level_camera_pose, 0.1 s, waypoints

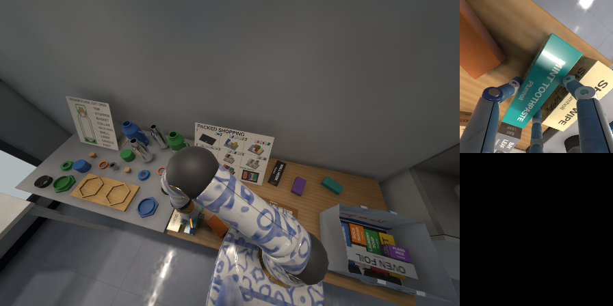R -180 809 178, -1 100 1, -97 -1 24, 68, tips 0 -35 153, 39 24 152, -39 24 152. Base. Camera 848, 0 82 57, 100 0 0
R455702295499600501403499524068t500500500i500500500m500500500 B500500500

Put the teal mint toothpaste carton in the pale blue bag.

R455703295499600501403499524054t500509499i496493500m504493500
